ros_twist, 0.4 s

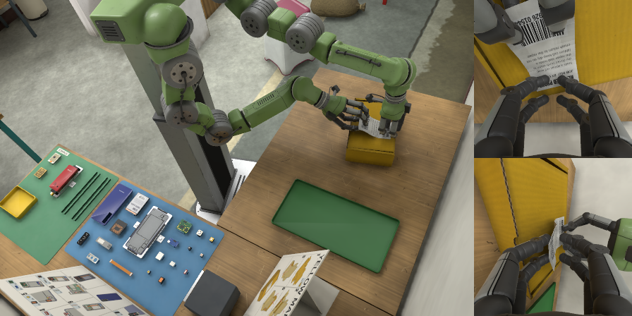R 574 -3 103, 84 0 -54, 54 0 84, 12, tips 18 -10 146, 18 18 147, -18 18 145, -18 -11 145. L 673 -11 90, 8 -2 -100, 30 95 0, 11, tips 19 14 146, 18 -13 147, -18 -14 147, -18 14 147. Base. Camera 571 -881 1128, -30 51 -80, 94 29 -17

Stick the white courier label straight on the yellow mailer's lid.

right_twist: {linear: {x: -0.006, y: -0.002, z: -0.001}, angular: {x: 0.00, y: 0.00, z: 0.00}}
right_gripper: {position: 0.016}
right_thumb: {thumb_x: 0.000, thumb_y: 0.000, thumb_z: 0.000}
right_index: {index_x: 0.000, index_y: 0.000, index_z: 0.000}
right_middle: {middle_x: 0.000, middle_y: 0.003, middle_z: 0.000}
right_ring: {ring_x: 0.000, ring_y: 0.000, ring_z: 0.000}
left_twist: {linear: {x: 0.001, y: 0.000, z: -0.001}, angular: {x: 0.00, y: 0.00, z: 0.00}}
left_gripper: {position: 0.017}
left_thumb: {thumb_x: 0.000, thumb_y: 0.000, thumb_z: 0.000}
left_index: {index_x: 0.000, index_y: -0.003, index_z: 0.000}
left_middle: {middle_x: 0.000, middle_y: 0.000, middle_z: 0.000}
left_ring: {ring_x: 0.000, ring_y: 0.000, ring_z: 0.000}
cmd_vel: {linear: {x: 0.000, y: 0.000}, angular: {z: 0.000}}
